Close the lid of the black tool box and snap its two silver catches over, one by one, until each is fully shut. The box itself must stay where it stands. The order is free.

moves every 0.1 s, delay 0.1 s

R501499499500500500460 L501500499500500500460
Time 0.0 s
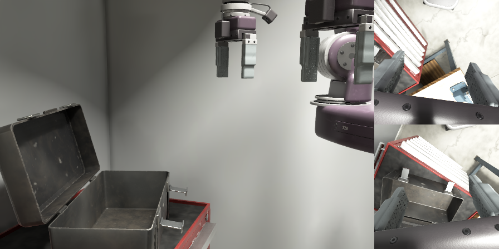C509 R527506462500600500545500411094e585414458 L555506393499600500545500411094e615415378

R493501500500497502460 L499502501500503501460
R480504500500493506460 L496507503501507502460
R467506501501490509474 L493511505501510503460
R457507502502488511500 L491513506501511504460
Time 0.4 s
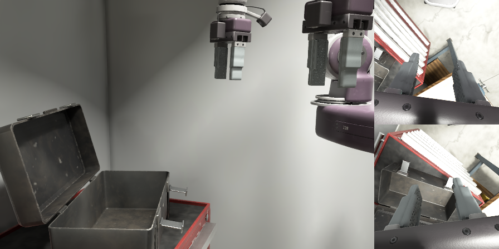C509 R521507463495600500551503414035e583414459 L554508394497600501538502408038e613415378

R451507502503487512500 L490514506501513506477
R450506501503487512500 L490515507501514506500
R450505501503487512500 L490516508501515507500
R451504502504487512500 L490517508500516507500
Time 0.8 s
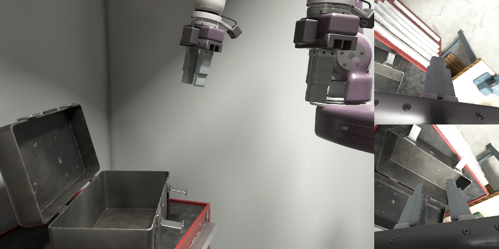C509 R499510463479598501566515426032e571415459 L549515398490599503519505402000e610416379

R451503502505487513500 L489518508500516508500
R450503501505487513500 L488519509500517508500
R450503501506488512500 L488519509500517508500
R451503502506488512500 L488518509499517509500
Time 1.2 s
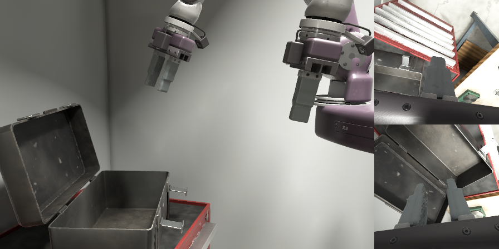C509 R477512464463593502575531441032e558419460 L544523402480598506493505400000e604418382

R452504502506488513500 L488519509499517509500
R452505502507489513500 L488519509499517509500
R452506501508489512500 L488518509498517509500
R453507501508489512500 L488518509498516509500
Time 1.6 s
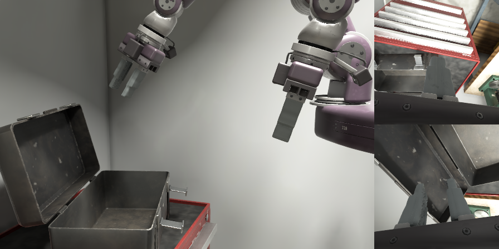C509 R456515465447585502577549458032e545426461 L538532406470595510468500405000e597422385

R453509502509489512500 L488518509498516510500
R454511502509490513500 L489518509497515509500
R455514501509490513500 L490517509497515509500
R456516502510490512500 L490516508497514509500
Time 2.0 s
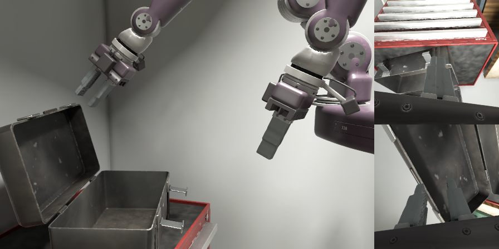C509 R435520465434575503572565477032e532436461 L532540410461591515447491416000e589427388

R461516502509491511500 L491514507497512508500
R469515501508493510500 L492513507497511508500
R478512501506495508500 L494512506497510507500
R486508501504497505500 L495510505497509506500
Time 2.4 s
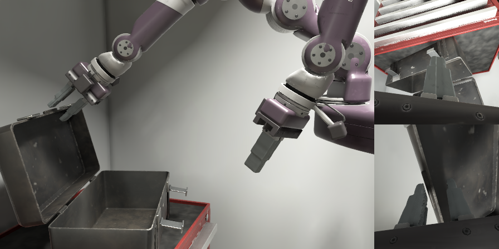C509 R418527466424564503564576494032e521449462 L527547414454587518434480428000e583433392

R493504500502499503500 L497507503498506504500
R498500500
R501499499
hold
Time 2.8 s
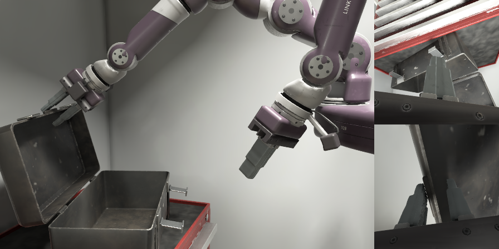C509 R415529466421562503562579497032e518454462 L526550415451585519430475433000e580436393

L502499500
hold
hold
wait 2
R503497499 L503498499
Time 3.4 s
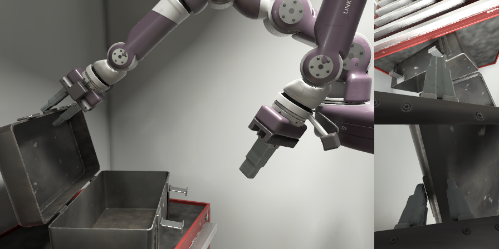C509 R415529466421562503562579497032e518454462 L526550415451585519430475433000e580436393

hold
R503498499
hold
hold
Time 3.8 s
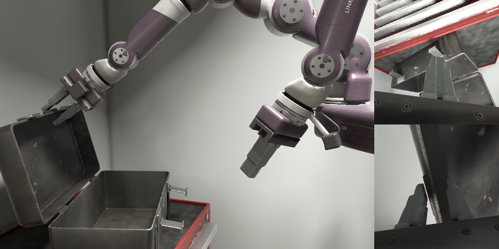C509 R415529466421562503561579497032e518454462 L526549415451585519430475433000e580436393

R505501497
R510503495500500501500
R517499496500500503500
R525497496500500505500
R534497496500500507500
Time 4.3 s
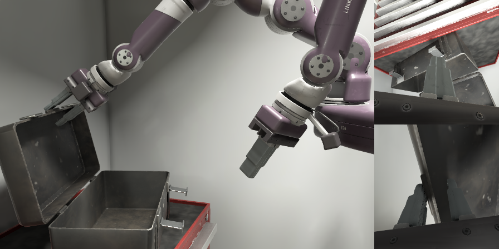C509 R418529466419559504559581497034e519451461 L526549415451585519430475433000e580436393

R542497496501499508500
R545500496501499509500e510484500
R545503496500500509500
R543507496500500509500
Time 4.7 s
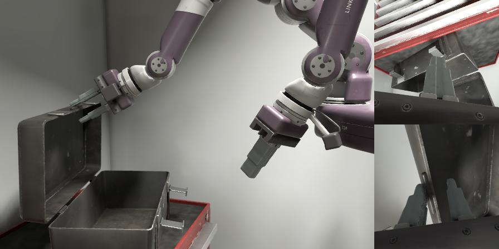C509 R434527465412547504547588499033e525444461 L526549415451585519430475433000e580436393

R542509496500500508500
R537511497500499507500
R529510498500499506500 L502499499
R518505498
